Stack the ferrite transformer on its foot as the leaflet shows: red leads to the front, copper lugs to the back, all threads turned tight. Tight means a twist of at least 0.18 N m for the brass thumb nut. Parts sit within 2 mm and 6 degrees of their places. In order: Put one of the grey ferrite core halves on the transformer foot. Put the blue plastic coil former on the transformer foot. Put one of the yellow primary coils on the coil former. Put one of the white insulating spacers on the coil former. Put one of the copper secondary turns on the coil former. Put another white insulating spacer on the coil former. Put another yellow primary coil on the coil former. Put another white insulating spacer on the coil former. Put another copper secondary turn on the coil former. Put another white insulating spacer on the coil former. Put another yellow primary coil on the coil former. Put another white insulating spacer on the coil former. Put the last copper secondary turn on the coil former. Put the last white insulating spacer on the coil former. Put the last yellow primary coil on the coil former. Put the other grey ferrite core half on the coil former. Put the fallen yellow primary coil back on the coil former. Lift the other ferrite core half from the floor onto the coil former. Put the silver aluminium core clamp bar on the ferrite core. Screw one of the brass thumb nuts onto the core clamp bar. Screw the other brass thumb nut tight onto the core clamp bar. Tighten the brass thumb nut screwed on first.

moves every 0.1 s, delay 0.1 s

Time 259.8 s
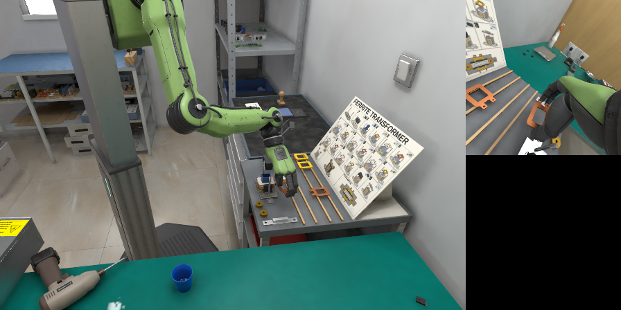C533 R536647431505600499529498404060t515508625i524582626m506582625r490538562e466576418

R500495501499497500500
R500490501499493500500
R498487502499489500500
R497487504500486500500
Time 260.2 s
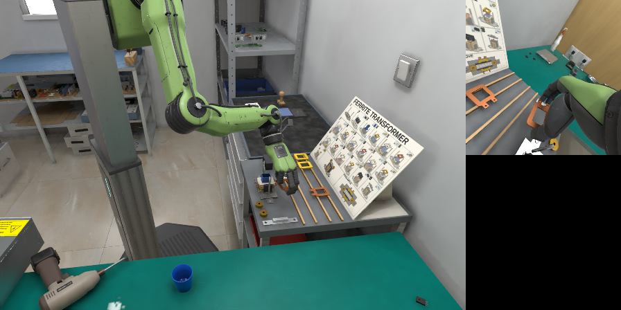C533 R535643431505600498538496407060t515508625i524582626m506582625r490538562e465574414

R496488507500484500500
R494490510501482501500
R493492513501479501500
R493494514501477501500
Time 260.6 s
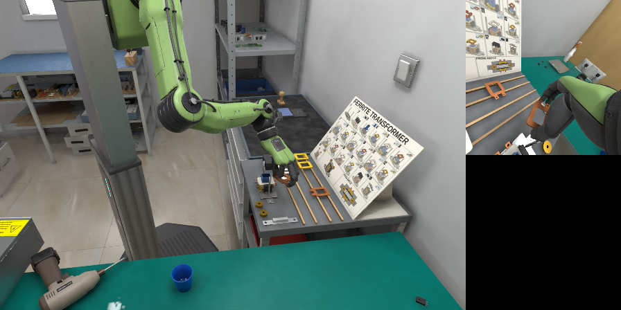C533 R533639435505600500561497421060t515508625i524582626m506582625r490538562e462568407

R493496515502476501500
R492498515502476502500
R492500514501476502500
R492501515501476501500
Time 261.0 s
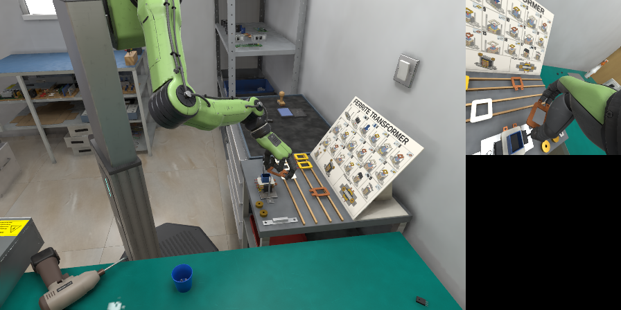C533 R530638441502600503585500448060t515508625i524582626m506582625r490538562e460562402

R492501515502476501500
R491503515501476501500
R491506515501476500500
R492508514501477499500
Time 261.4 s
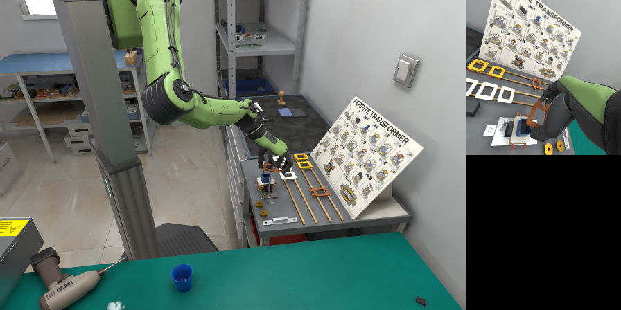C533 R527639448499600505598501482060t515508625i524582626m506582625r490538562e458559399

R494512510501479499500
R495515507501482498500
R497514504501487498500
R499511501500493499500
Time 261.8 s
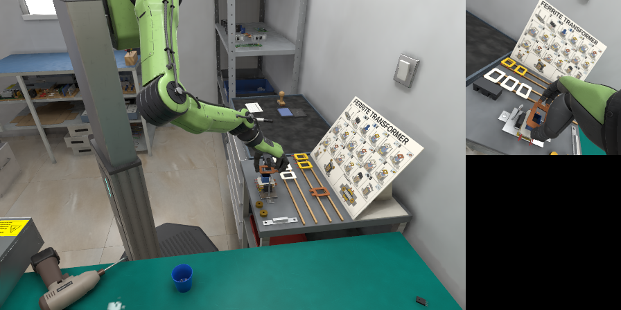C533 R525645451501600506600499509060t515508625i524582626m506582625r490538562e455561399

R500506500500497499500
R500503501
hold
R500500500500500500500
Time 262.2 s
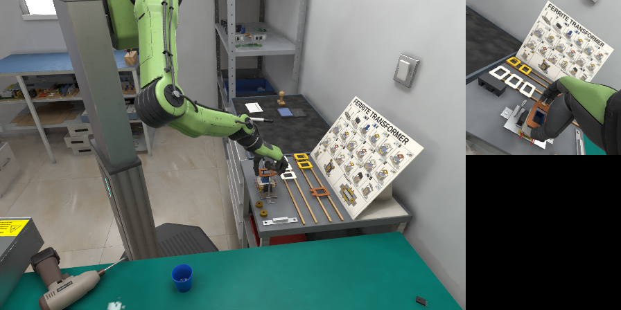C533 R525647451501600506599498512060t515508625i524582626m506582625r490538562e454562400

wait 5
R500499499
hold
hold
R499500500
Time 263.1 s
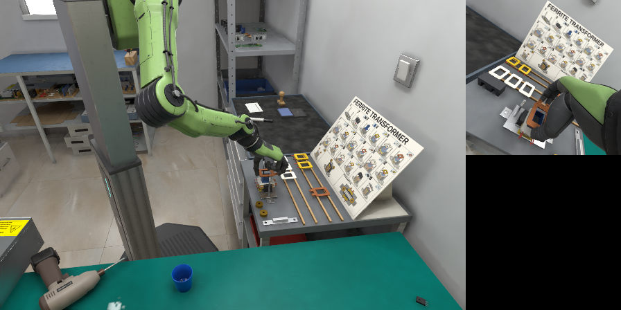C533 R524647451501600506599498512060t515508625i524582626m506582625r490538562e454561400

hold
hold
R500502500500499500500
R501504499
R501503499
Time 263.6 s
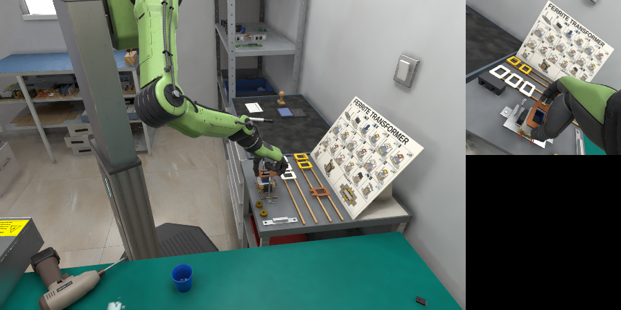C533 R524647451501600506599498513060t515508625i524582626m506582625r490538562e454562400

R500501500
R500501500
R500502500
R500505500
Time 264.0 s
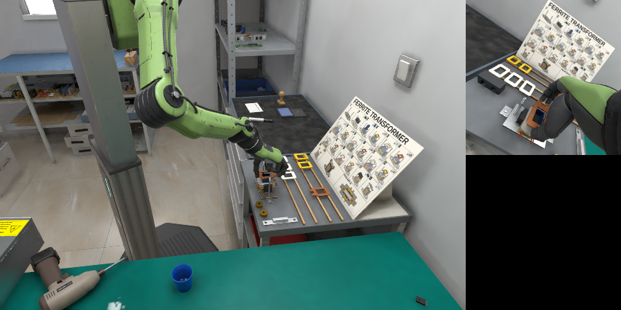C533 R525648451501600506599498513060t515508625i524582626m506582625r490538562e453563401

R500508500
R500511500500500500500
R500512501
R500508501
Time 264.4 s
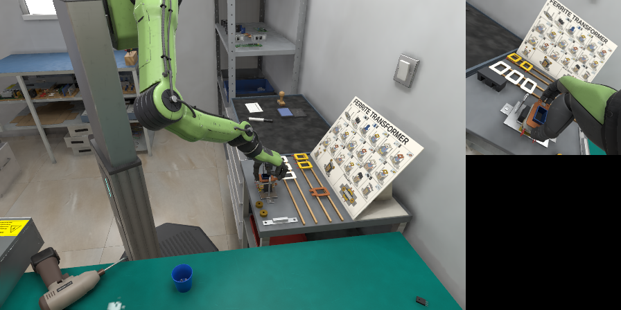C533 R525653451502600506599498513060t515508625i524582626m506582625r490538562e451566404

hold
hold
Rt500509500i500496500m500495499r500499501
Rt500503500i500499500m500498500r500499500
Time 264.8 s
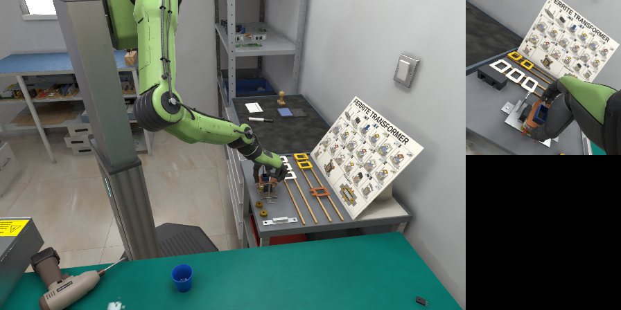C533 R525654451502600506599498513060t515507625i524582626m506582625r490538562e451567404

Rt500499500i500501500m500501500r500501500
Rt500498500i500502500m500502500r500501499
Rt500497500i500504500m500504500
Rt500496500i500505500m500504500
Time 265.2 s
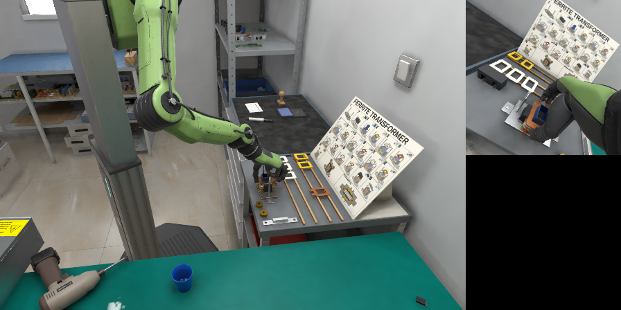C533 R525654451502600506599498513064t515505625i524584626m507584625r490538562e451567404

Ri500506500m500506500r500501502
Rt500499500m500505500r500501503
R500499500r500502504
R500492500
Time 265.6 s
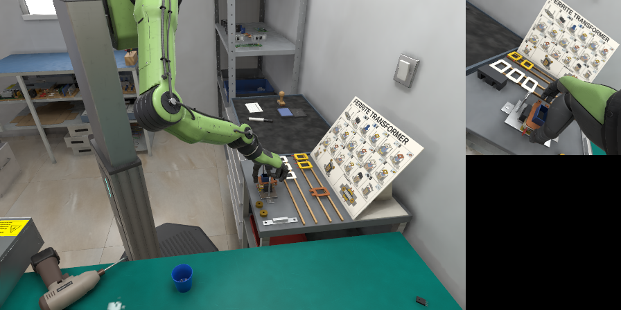C533 R525653451502600506599498513073t515502625i524590626m507591626r490539564e451567404

R502484499499501500500
R512477495497504500500
R522474491495507499500
R530478488494510498500
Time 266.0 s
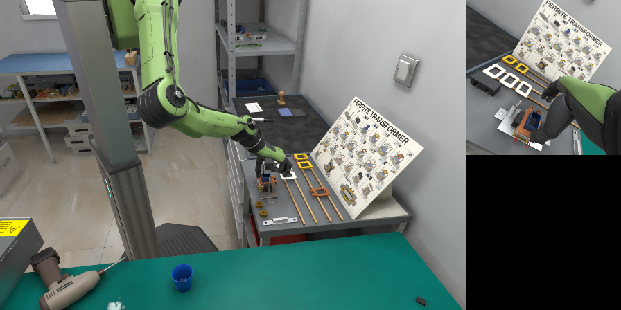C533 R529644448503600502600497507073t515503625i524590626m507591626r490540566e458561400

R532486487494511497500
R522501491496508498500
R510512497497505500500
R503510499
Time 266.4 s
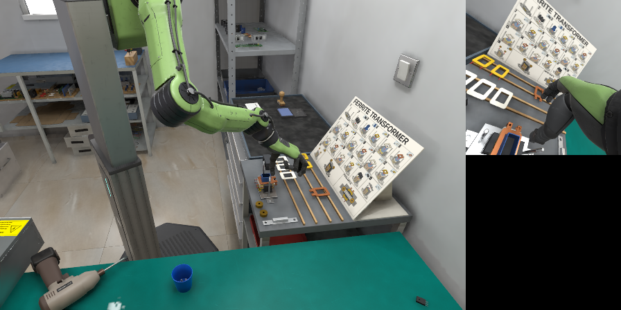C533 R539644444504600495600496495073t515503625i524591626m507591625r490540566e461564404

hold
R501500500
R501500500500500500500
hold
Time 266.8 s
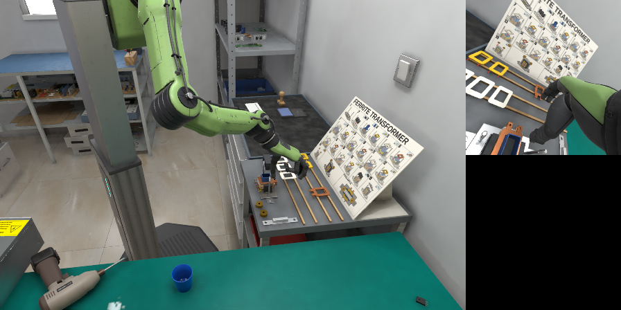C533 R539645444504600494600496495073t515503625i524591626m507591625r490540566e461565404

hold
B500500505
B500500519
R500500501 B500500538
R501500502 B500500550
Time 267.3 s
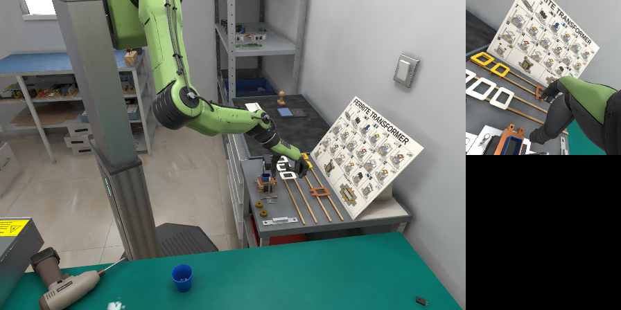C533 R541645449504600495600496498073t515503625i524590626m507591625r490540566e466565407

R501500503 B500500551
B500500541
R499499500 B500500523
R499499498
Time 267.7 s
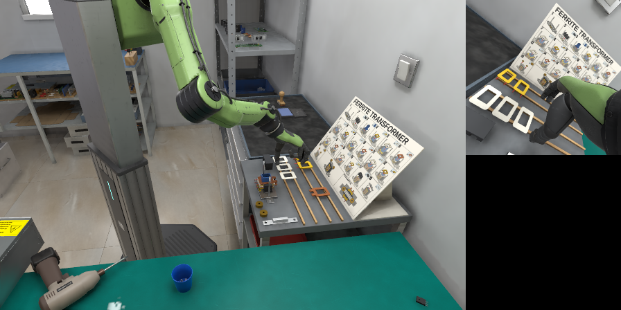C533 R545645467505600495599496511073t515503625i524591626m507591625r490540566e475566415

hold
hold
R500500500
hold
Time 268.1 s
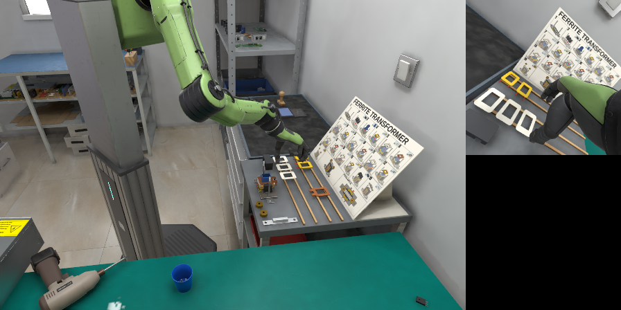C533 R545645468505600495599496512073t515503625i524591626m507591625r490540566e476565415

hold
R500505500t500504500i500496500m500495500
R500512500500500501500
R500517500t500504500i500496500m500495500
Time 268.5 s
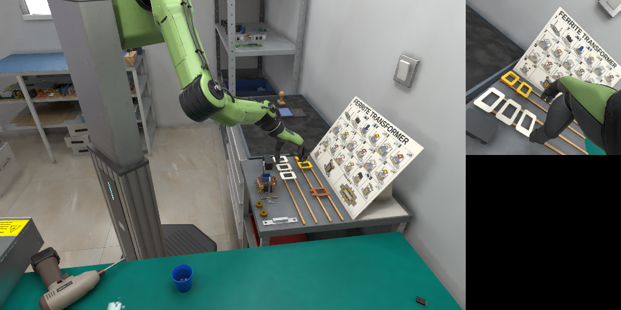C533 R545646468504600495599496512069t515504625i524588626m507588626r490540566e475567417

R500519500500500501500t500504500i500497500m500497500
R500516500500500501500t500506500i499498500m500497500
R500510500t500502500m500499500
R500505499t500507500i500496500m500496499
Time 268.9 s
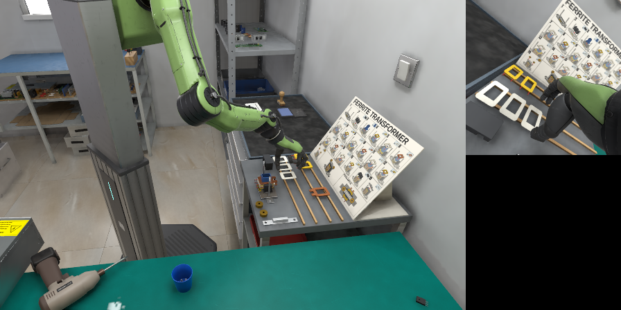C533 R545653468503600495599498512060t515510625i524585626m507584626r490540566e473572420

R500503500t500499500i500499500m500501500
Rm500501500
R500500500500500500500
hold
